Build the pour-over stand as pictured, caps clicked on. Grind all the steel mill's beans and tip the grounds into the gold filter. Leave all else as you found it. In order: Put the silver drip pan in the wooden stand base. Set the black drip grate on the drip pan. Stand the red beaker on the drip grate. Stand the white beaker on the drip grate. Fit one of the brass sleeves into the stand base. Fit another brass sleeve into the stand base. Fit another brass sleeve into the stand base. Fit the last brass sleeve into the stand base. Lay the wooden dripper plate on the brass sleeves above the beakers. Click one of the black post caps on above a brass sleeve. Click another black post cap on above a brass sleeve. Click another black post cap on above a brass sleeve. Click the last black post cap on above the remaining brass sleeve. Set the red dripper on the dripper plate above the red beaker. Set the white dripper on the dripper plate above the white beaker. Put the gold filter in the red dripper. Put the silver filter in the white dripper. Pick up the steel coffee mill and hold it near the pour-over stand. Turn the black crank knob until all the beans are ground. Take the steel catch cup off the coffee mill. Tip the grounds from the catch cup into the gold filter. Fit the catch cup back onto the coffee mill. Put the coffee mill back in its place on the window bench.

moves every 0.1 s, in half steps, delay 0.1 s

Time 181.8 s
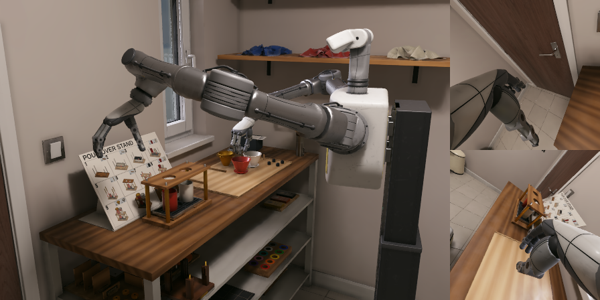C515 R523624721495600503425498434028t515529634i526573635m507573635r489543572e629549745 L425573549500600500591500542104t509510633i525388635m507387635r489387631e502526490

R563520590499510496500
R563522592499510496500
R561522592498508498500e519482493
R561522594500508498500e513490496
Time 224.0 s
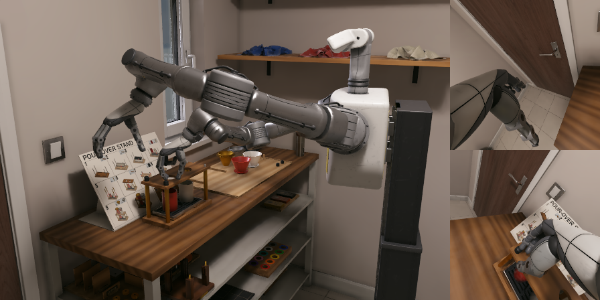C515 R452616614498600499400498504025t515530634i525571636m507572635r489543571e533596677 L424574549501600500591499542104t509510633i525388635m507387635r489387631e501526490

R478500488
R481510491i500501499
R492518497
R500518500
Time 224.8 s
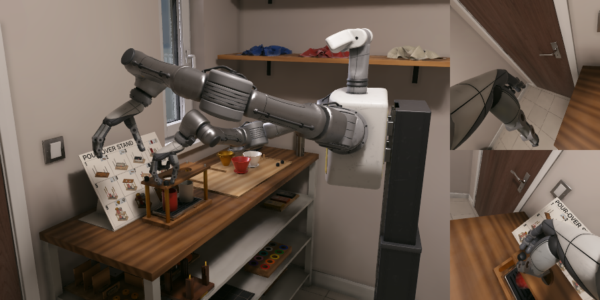C515 R447620611500600500400500504026t515530634i526572636m507572635r489543571e531595673 L424574549500600500591500542104t509510633i525388635m507387635r489387631e502526490

Rt501505500i500495500m500495500
Ri500495500m500495500
Rt501505500i500494500m500495500
Rt501504500i500494500m500495500
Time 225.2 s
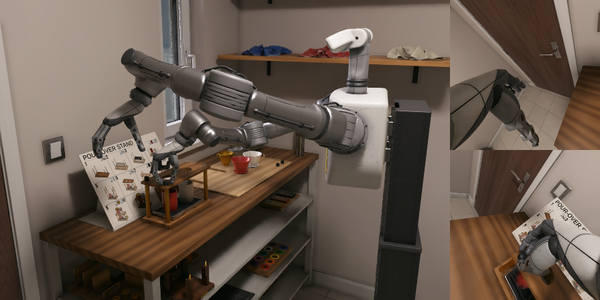C515 R448620611500600500400500504018t516534634i526567636m507568635r489543571e531595674 L424574549500600500591499542104t509510633i525388635m507387635r489387631e502526490

Rt501504500i500494500m500495500
Rt500499500i500494500m500497500
Rt500503499i500498499m500499499
Rr500500499
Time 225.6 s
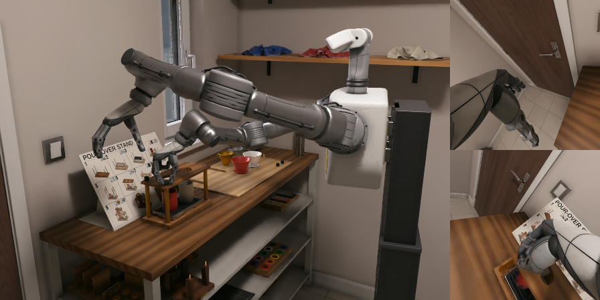C515 R447619611500600500400500504012t516535635i526562637m507564636r489543571e531595674 L424574549500600500591499542104t509510633i525388635m507387635r489387631e502526490

Ri499500499r500501498
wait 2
Rr500500499
R504494503
R504488503
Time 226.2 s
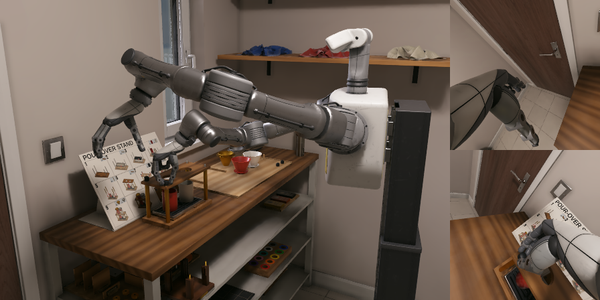C515 R448620611500600500400500504012t516536634i526563636m507565635r489544569e531595674 L424574549500600500591499542104t509510633i525388635m507387635r489387631e502526490

R502488500
R502490500
R504494501
Ri500498500m500499500
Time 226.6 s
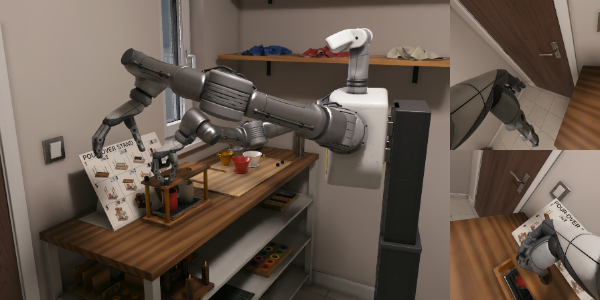C515 R448618611500600500400500504010t516537634i525562636m507564635r489544568e531594673 L425574549500600500591500542104t509510633i525388635m507387635r489387631e502526490

hold
Rm500499500
Ri500499499
Rt500499500i500502500m500502500r500500501
Rt499495500i500507500m500506500r500500502
Rt499493500i500509500m500508500r500499503
Rt499494500i500508500
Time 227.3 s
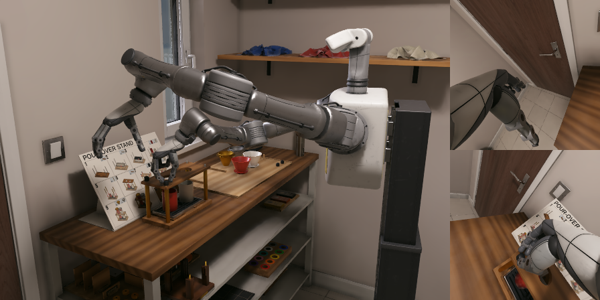C515 R448618611500600500400500504018t516533634i526567635m507568635r489544570e531594673 L424574549500600500591499542104t509510633i525388635m507387635r489387631e502526490

Rr500500501
Rm500501500
hold
R504494503t500498500i500501500m500501500
R504480503
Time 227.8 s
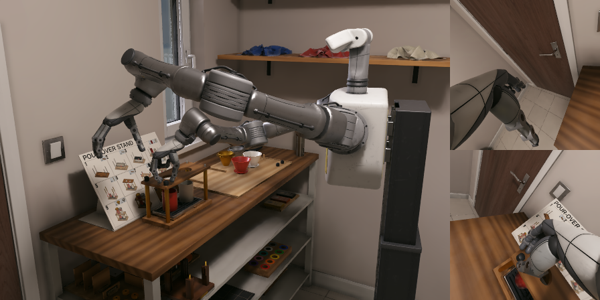C515 R448618611500600500400500504025t515530634i526572636m507571635r489544571e531594673 L424574549500600500591499542104t509510633i525388635m507387635r489387631e502526490

R509464506m500501500
R525460519500498500500
R543466534
R562478554e524508561
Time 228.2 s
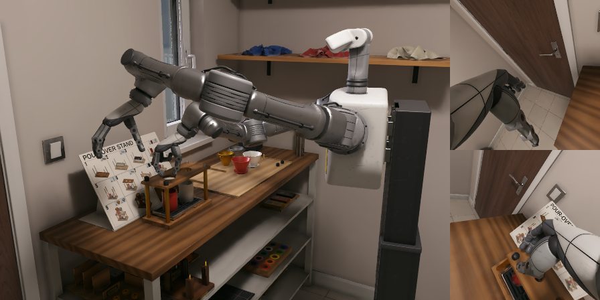C515 R451612614499600500400499503028t515529634i526573636m507573635r489544571e531593675 L424574549501600500591499542104t509510633i525388635m507387635r489387631e502526490

R577490568500498498500
R583500580500496498500
R583508582500496498500
R581514581500496498500
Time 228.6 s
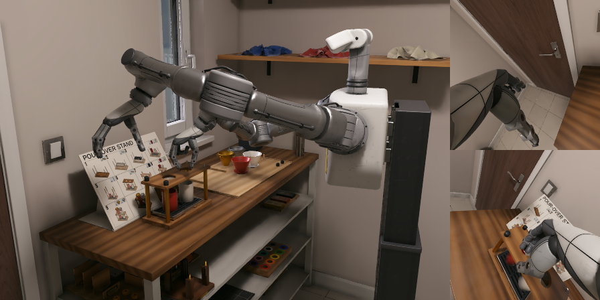C515 R468611630499600500400499501028t515529634i526573636m507573635r489544571e542599695 L425574549501600500591499542104t509510633i525388635m507387635r489387631e502526490

R579514583500496498500
R580516585500496498500
R578518587500496498500e582516577
R578520587500496498500
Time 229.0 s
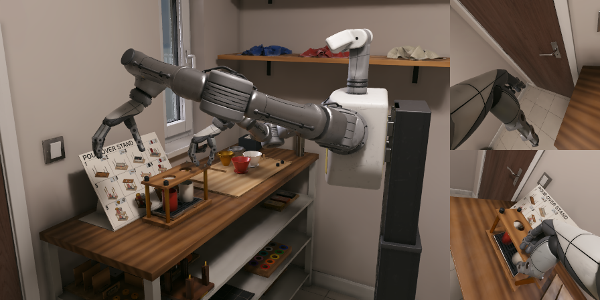C515 R483614647499600500400499499028t515529634i526573636m507573635r489544571e558604711 L424574549501600500591499542104t509510633i525388635m507387635r489387631e502526490

R576520587500496498500
R574520586500496498500
R572520588500496498500
R571520590500496498500
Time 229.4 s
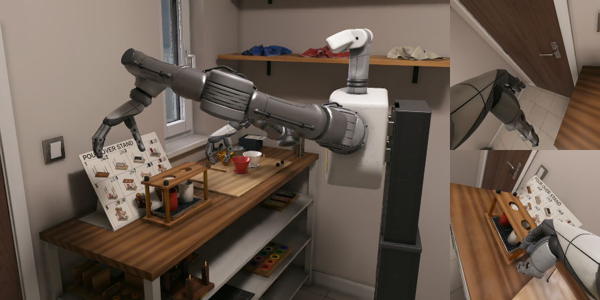C515 R497618663499600500400499496028t515529634i526573636m507573635r489544571e573606722 L425574549501600500591499542104t509510633i525388635m507387635r489387631e502526490

R572522588500494498500
R570522587500494498500
R568520589500496498500
R568520589500496498500
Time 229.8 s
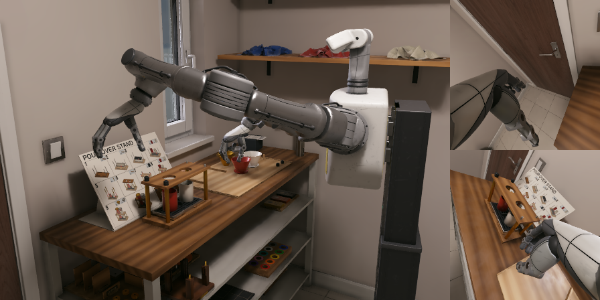C515 R513623684500600500400500492028t515529634i526573636m507573635r489544571e606603736 L425573549501600500591499542104t509510633i525388635m507387635r489387631e502526490

R568522589500496500500
R566522589500496500500
R566522589500496500500
R565524591500496498500
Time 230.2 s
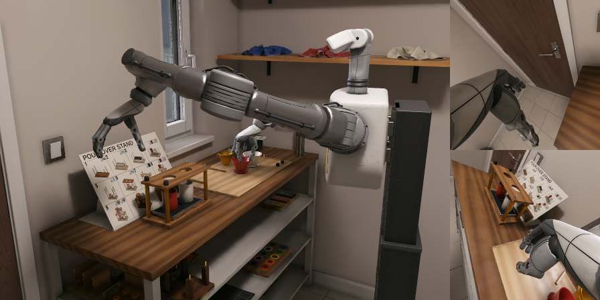C515 R526628703500600499401500488028t515529634i526573636m507573635r489544571e632593740 L425573549501600500591499542104t509510633i525388635m507387635r489387631e501526490

R563524590500496498500
R561522592500496500500
R561522590500496500500
R561522590502496500500
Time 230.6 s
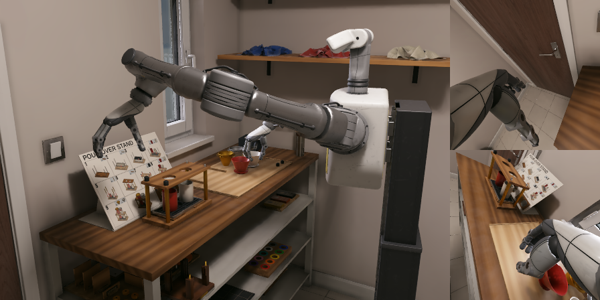C515 R537632720500600499401500485028t515529634i526573636m507573635r489544571e648582740 L425573549501600500591499542104t509510633i525388635m507387635r489387631e501526490

R559522592502496498500e546454490
R557522593500496498500e536466490
R557522593500496498500
R557522593502496500500
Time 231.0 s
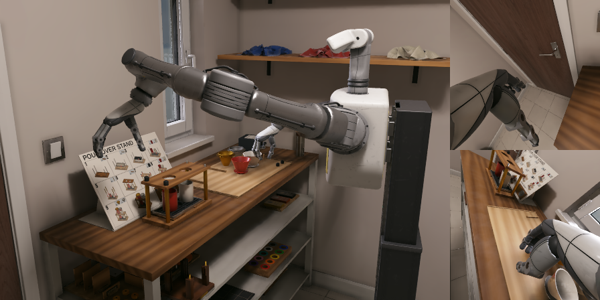C515 R551638742500600499402500482028t515529634i526573636m507573635r489544571e661570737 L425573549500600500591500542104t509510633i525388635m507387635r489387631e501526490

R556522595502496500500
R554522595
R550520594500496498500
R548522594
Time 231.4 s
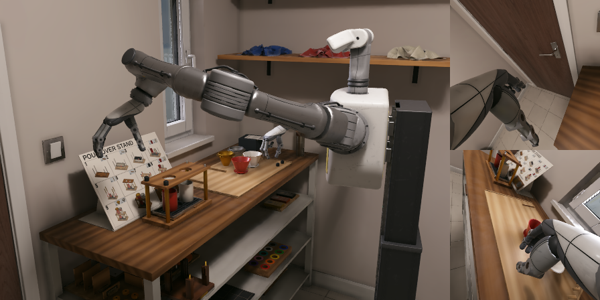C515 R561642760499600499402499480028t515529634i526573636m507573635r489544571e664571736 L425573549500600500591500542104t509510633i525388635m507387635r489387631e501526490

R543520589502498498500
R535516575502498498500
R526512557
R518506538
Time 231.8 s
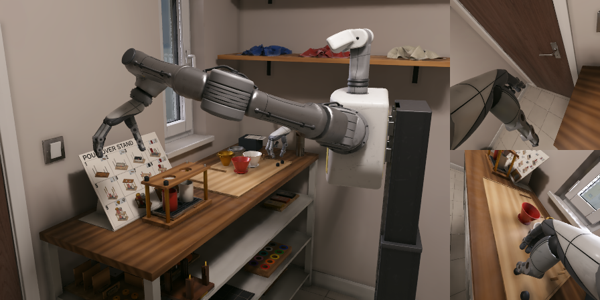C515 R569647778500600499402500478028t515529634i526573636m507573635r489544571e662578736 L425573549500600500591500542104t509510633i525388635m507387635r489387631e501526490

R510502522
R506500511
hold
R502500500
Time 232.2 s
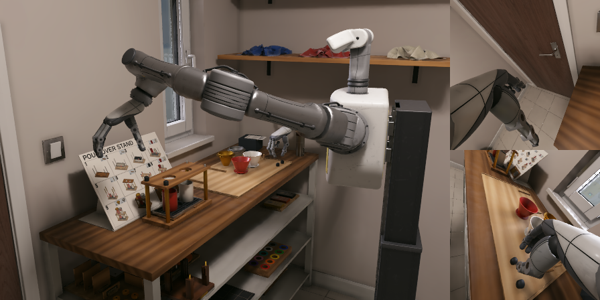C515 R570648783500600499402500478028t515529634i526573636m507573635r489544571e659580736 L425573549500600500591500542104t509510633i525388635m507387635r489387631e501526490

R500502498
hold
hold
R502498498
hold
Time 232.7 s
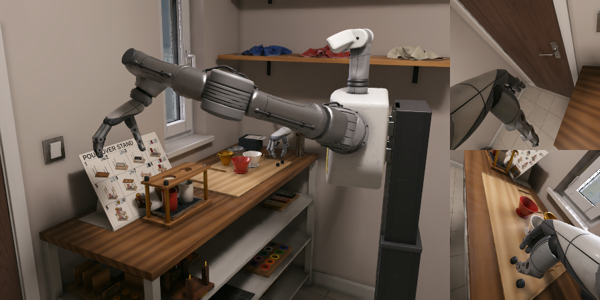C515 R570648783500600500402500478028t515529634i526573636m507573635r489544571e659581736 L425573549500600500591500542104t509510633i525388635m507387635r489387631e501526490

R503498496500498500500
hold
hold
hold
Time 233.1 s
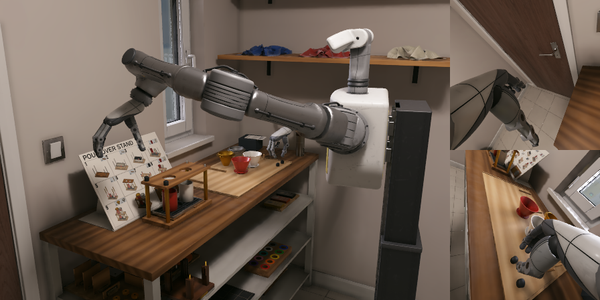C515 R571649783500600500403500477028t515529634i526573636m507573635r489544571e659581736 L425573549500600500591500542104t509510633i525388635m507387635r489387631e501526490

hold
R499496496
R499496494
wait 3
R500514498
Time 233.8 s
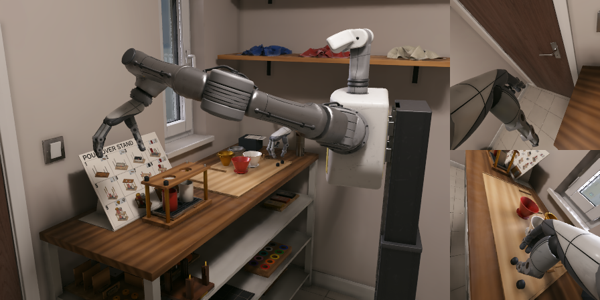C515 R570648783501600500403500477028t515529634i526573636m507573635r489544571e659581736 L425573549500600500591500542104t509510633i525388635m507387635r489387631e501526490

R499532496502502500500
R497542495
R498540498
R500530498500500502500
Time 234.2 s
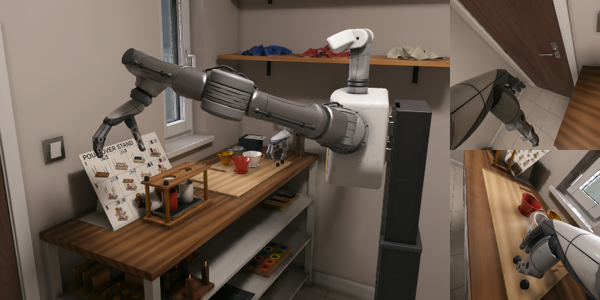C515 R570655783501600500402501478028t515529634i526573636m507573635r489544571e658586736 L425573549500600500591500542104t509510633i525388635m507387635r489387631e501526490

R502516498
R503506496e496500501
hold
hold
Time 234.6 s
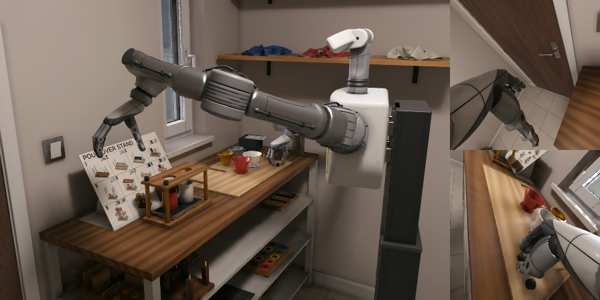C515 R570659783500600500402500478028t515529634i526573636m507573635r489544571e657588735 L425573549500600500591500542104t509510633i525388635m507387635r489387631e501526490

Rt500501500i500498500m500498500
Rt501504500i500494500m500495500
hold
Rt501504500i500494500m500495500
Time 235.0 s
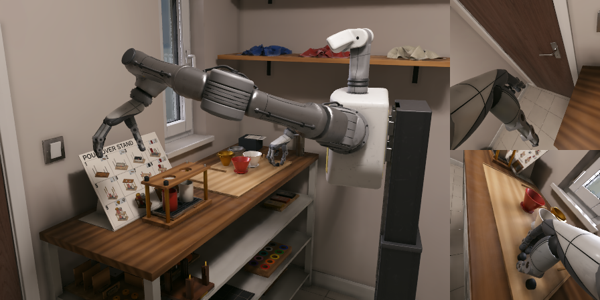C515 R570659783500600500402500478022t515531634i526569636m507569635r489544571e657587735 L425573549500600500591500542104t509510633i525388635m507387635r489387631e501526490

Rt500503501i500494500m500495500
Rt500503501i500494500m500495500
Rt501504500i500494500m500495500
Rt500501500i500493500m500495500
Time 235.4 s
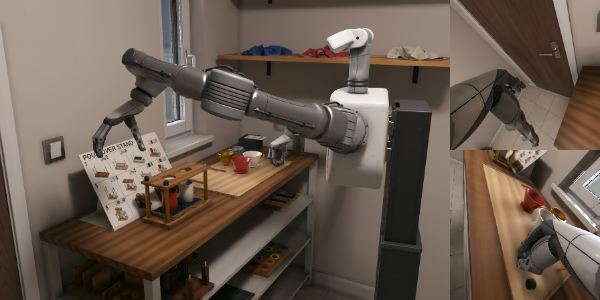C515 R570659783500600500402500478012t516534635i526562636m507563636r489544571e657587735 L425573549500600500591500542104t509510633i525388635m507387635r489387631e501526490

Rt501506498i499497499m500498499
Rt501512497i498496498m499497498r500500497
Rt502519495i498495497m499495497
Rt502517495r500500497
